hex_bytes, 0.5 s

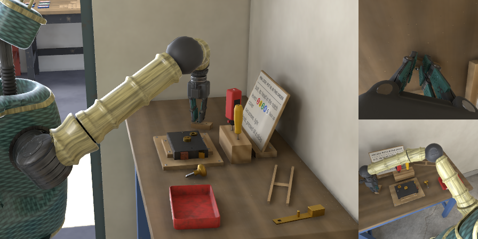R 74 812 2141, 0 100 1, 94 0 -33, 17. Base. Camera 852, 0 36 93, 100 0 0

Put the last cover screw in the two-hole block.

64A81F57F7F880393DD97800800800
